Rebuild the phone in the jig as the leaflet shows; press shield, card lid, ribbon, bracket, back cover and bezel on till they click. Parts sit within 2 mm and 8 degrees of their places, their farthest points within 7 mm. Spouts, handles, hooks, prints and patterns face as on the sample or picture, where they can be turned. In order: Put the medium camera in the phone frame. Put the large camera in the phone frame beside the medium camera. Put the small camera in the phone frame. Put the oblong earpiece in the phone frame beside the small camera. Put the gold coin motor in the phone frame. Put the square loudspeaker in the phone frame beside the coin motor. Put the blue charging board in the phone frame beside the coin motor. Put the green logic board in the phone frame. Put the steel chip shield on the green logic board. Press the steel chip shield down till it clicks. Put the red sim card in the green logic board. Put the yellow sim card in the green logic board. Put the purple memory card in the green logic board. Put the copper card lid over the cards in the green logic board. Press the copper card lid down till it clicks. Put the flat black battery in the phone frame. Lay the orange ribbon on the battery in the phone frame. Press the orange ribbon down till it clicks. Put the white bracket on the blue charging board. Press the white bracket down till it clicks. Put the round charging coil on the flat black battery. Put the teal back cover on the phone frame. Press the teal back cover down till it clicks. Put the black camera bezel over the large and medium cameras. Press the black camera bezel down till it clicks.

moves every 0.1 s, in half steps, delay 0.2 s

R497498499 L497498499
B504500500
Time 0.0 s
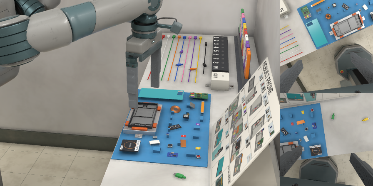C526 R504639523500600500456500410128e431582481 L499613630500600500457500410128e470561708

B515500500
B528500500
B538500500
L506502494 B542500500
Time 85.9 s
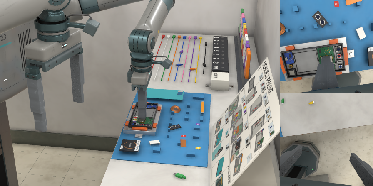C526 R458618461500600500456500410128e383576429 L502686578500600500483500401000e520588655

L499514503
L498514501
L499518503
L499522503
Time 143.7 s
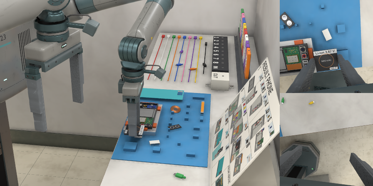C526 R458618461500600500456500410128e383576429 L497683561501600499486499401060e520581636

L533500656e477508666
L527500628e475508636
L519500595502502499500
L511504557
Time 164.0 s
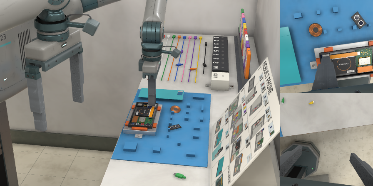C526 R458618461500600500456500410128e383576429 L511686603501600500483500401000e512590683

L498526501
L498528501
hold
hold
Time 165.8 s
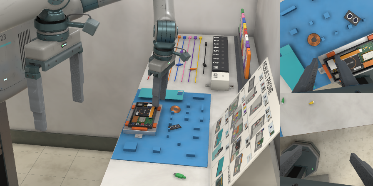C526 R458618461500600500456500410128e383576429 L519684604491599509446503416045e514589677

L555510507522582512500e525498419
L544518505519566507500
L529522505515546505500
L517522503508526502500
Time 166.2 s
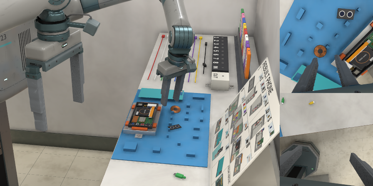C526 R458618461500600500456500410128e383576429 L529685605490596524413504451045e518589665

hold
L502508503
L498504501499502498500
hold
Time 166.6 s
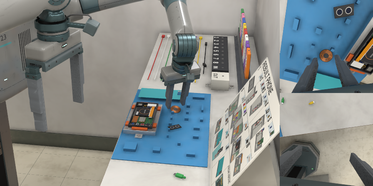C526 R458618461500600500456500410128e383576429 L532688605493595531406504465045e520591661

hold
hold
L498504501501500502500
L498508501501500504500
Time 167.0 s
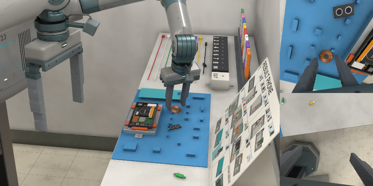C526 R458618461500600500456500410128e383576429 L532689605494595530406505466045e520591661

L498512501
L498512501
L498510501
L498508501
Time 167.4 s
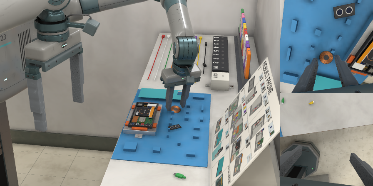C526 R458618461500600500456500410128e383576429 L532690605492595531406503466045e520592661

hold
hold
hold
L498498501500500500485
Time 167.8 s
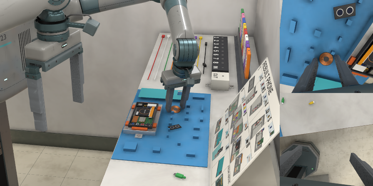C526 R458618461500600500456500410128e383576429 L532692605492595531406503466045e520593660

hold
hold
hold
L498498501500500500493
L498500501500500500504
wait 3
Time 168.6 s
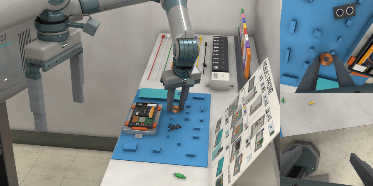C526 R458618461500600500456500410128e383576429 L532692605492595531406503466036e520593660

hold
L498492501
L498484501
L498468501
L496456501
L481456493494500499500
L460466486486500497500
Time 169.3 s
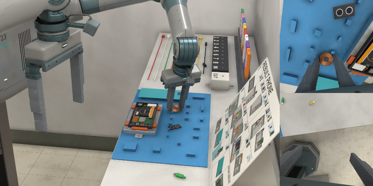C526 R458618461500600500456500410128e383576429 L532689605492595531406503466036e520591661

L424480471475500495500e486486540
L394488459466500491500
L374494451460500490500
L374496451460500490500
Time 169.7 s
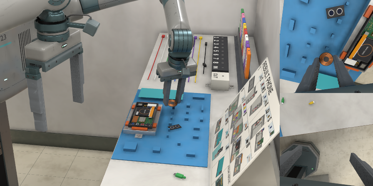C526 R458618461500600500456500410128e383576429 L525684602494597523406502466036e518588667

L400498461467500493500
L431498471476500497500
L461502485
L481506493
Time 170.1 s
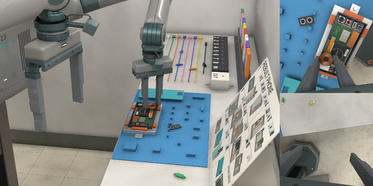C526 R458618461500600500456500410128e383576429 L507684595500600504406501466036e516589673

L492506498
L497506502
hold
hold
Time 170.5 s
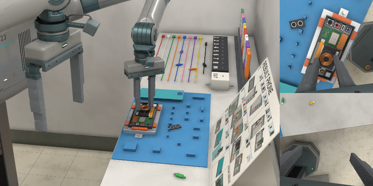C526 R458618461500600500456500410128e383576429 L504685594500600500406500465036e516591674

hold
hold
L500504500500500500509
L500508500
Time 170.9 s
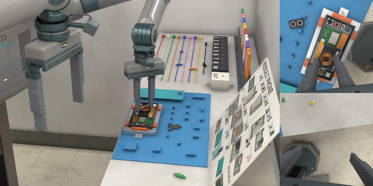C526 R458618461500600500456500410128e383576429 L504685594500600500406500465036e516591674

L500510500
L500508500
hold
hold
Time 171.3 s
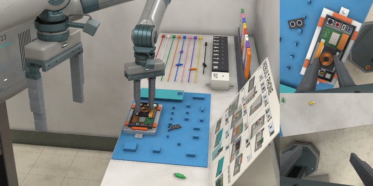C526 R458618461500600500456500410128e383576429 L504686594500600500406500465037e516592673

hold
L498498501499500498510
L498498501499500498503
L498498501500500500497
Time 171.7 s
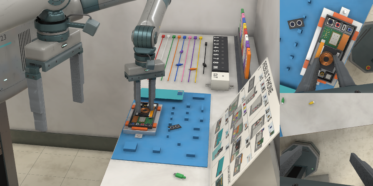C526 R458618461500600500456500410128e383576429 L504687594500600500406500465047e516592673

hold
hold
L498498501500500500497
hold
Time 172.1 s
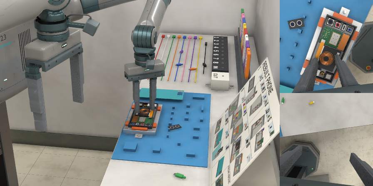C526 R458618461500600500456500410128e383576429 L504687594500600500406500465044e516592673

hold
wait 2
L498492501
L502486506500496500500
L509480525500482500500
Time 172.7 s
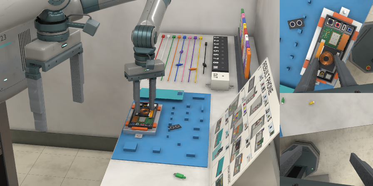C526 R458618461500600500456500410128e383576429 L504687594500600500406500465041e516592673

L519480550500464500540e476494559
L532486582500440500540e461504590
L542492607500422500534e447510612
L548496624500408500500e434520625
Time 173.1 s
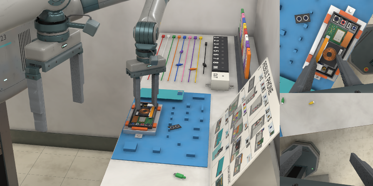C526 R458618461500600500456500410128e383576429 L507684599500600499413500451081e513591681

L551498632500404500500
L551502632500402500500
L548508624503408501500
L541516602503424501500
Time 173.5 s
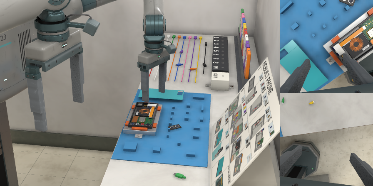C526 R458618461500600500456500410128e383576429 L515684619500600499447499415087e501595701

L530522574503444501500
L517522544502466499500
L507516522
L501510509
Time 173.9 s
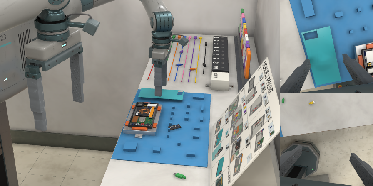C526 R458618461500600500456500410128e383576429 L521687633500600499481499402087e494600711

hold
hold
hold
hold
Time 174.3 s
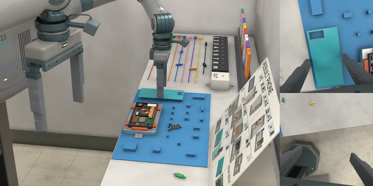C526 R458618461500600500456500410128e383576429 L521688634500600500483500401087e493601712

hold
hold
L497496499
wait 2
L497504499
L497510499
L497514499
L497512499
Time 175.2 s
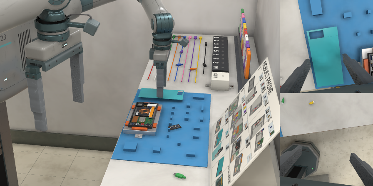C526 R458618461500600500456500410128e383576429 L521688634500600500483500401087e493601712

L497508499
L497506499
hold
hold
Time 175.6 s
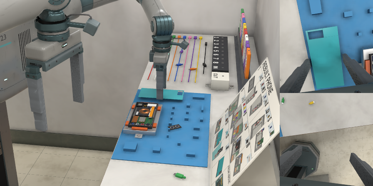C526 R458618461500600500456500410128e383576429 L521690634500600500483500401087e494602712

hold
L500498500500500500486
hold
hold
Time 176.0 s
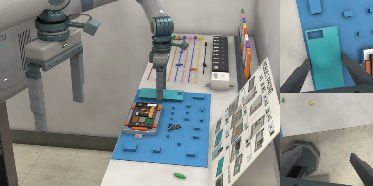C526 R458618461500600500456500410128e383576429 L521691634500600500483500401079e494602712

hold
L497498499500500500492
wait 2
L495492496500506500500e506488491
L493482486500514500500
L484466465500534500500
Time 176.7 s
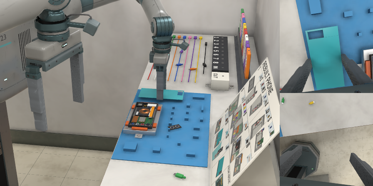C526 R458618461500600500456500410128e383576429 L521691633500600500483500401079e494601711

L477454443500554500500
L469454424500574500500
L466462412500584500500
L464476406500590500500e558466417
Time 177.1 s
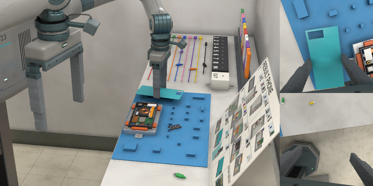C526 R458618461500600500456500410128e383576429 L518685626500600500460500408079e498597706

L462488405500592500500e558466409
L462494405498592501500
L462496405498592501500
L462498405498592501500
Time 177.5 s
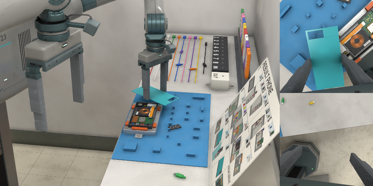C526 R458618461500600500456500410128e383576429 L513682611500600500421500439079e507592693

L462498405498592501500
L464498409497590499500e541486401
L466498415497584499500e534486403
L473498434497566499500
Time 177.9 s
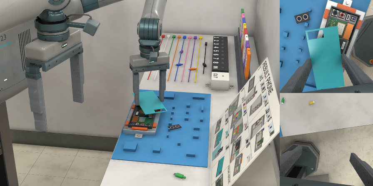C526 R458618461500600500456500410128e383576429 L507682597500600500401500485079e514590677

L479500454500544500500
L489504476500524500500
L495508492
L497510499
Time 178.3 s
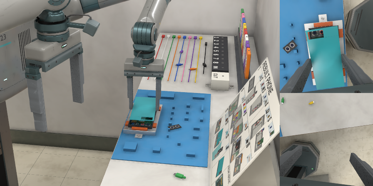C526 R458618461500600500456500410128e383576429 L503683587500600500401500516079e518588667

L498510501
hold
hold
hold
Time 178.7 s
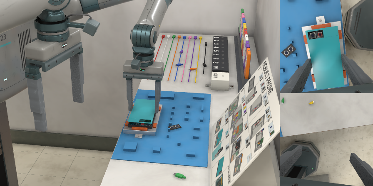C526 R458618461500600500456500410128e383576429 L503684587500600500401500517079e518589666

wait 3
L499498503
hold
hold
L499504503500500500509
L499508503
L499510503
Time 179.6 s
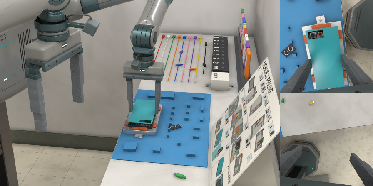C526 R458618461500600500456500410128e383576429 L504684587500600500401500516079e518589666

L499508503
hold
hold
hold
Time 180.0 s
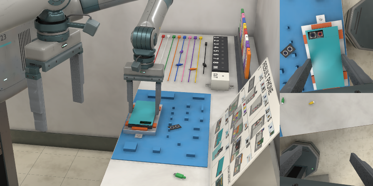C526 R458618461500600500456500410128e383576429 L504686587500600500401500516080e518590666

hold
L498498501500502500510
L498498501500502500503
hold
hold
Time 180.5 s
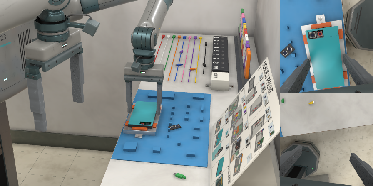C526 R458618461500600500456500410128e383576429 L504686588500600500402500517083e518590666

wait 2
L498492501
L498486501
L498484501
L498488501500500500460
L498492501500500500460
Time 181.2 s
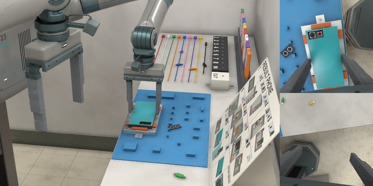C526 R458618461500600500456500410128e383576429 L504685587500600500402500517083e518590667

L498496501500500500460
L498498501500500500460
L498500501500500500472
hold
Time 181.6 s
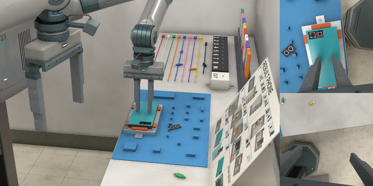C526 R458618461500600500456500410128e383576429 L504684587499600500402499517000e518589667

hold
L498504501
L498508501
L498512501
L498512501
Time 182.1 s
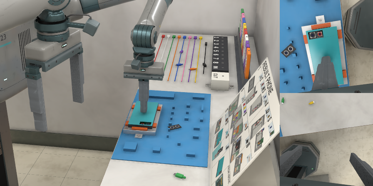C526 R458618461500600500456500410128e383576429 L504684587499600500402499517000e518590666

L498514501
L498514501
L498518501
L499522503
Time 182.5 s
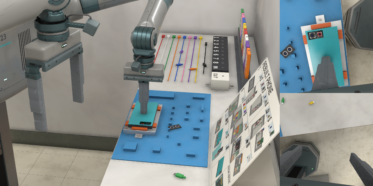C526 R458618461500600500456500410128e383576429 L504686587500600500402500517000e518591666

L499524503
L499526503
hold
hold
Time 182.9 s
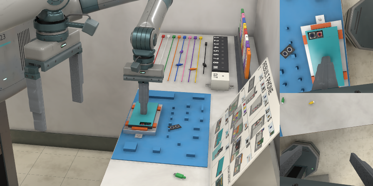C526 R457618461500600500456500410128e383576429 L504686587500600500402500517000e518591666

hold
L499518503
L499510503
L499504503
L499498503500498500500
L506492498499494498500
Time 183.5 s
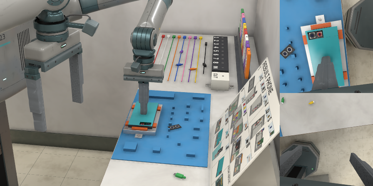C526 R458618461500600500456500410128e383576429 L504686587499600500402499517000e518591666

L519486492499486498500e499486491
L551484479499466498500
L581488463500446500540
L608500450500428500540
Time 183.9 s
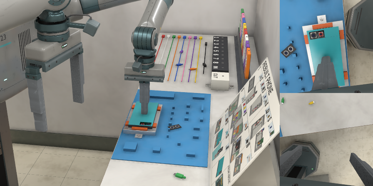C526 R458618461500600500456500410128e383576429 L505685587500600500401500513000e518590666

L616516447500422500531
L598526457502434499500e515518447
L571530470501452497500e512518456
L539524484e507512471
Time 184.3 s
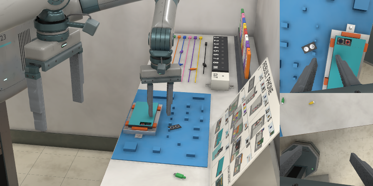C526 R458618461500600500456500410128e383576429 L521686579499600500403499477049e520591659

L517518493499488498500
L506510498
hold
hold
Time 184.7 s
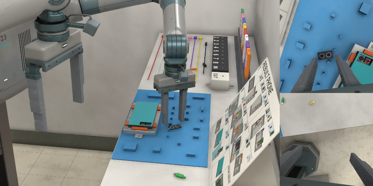C526 R458618461500600500456500410128e383576429 L528689576499600501408500462049e521593655

hold
hold
L498504501
L498508501499500498500
L498512501
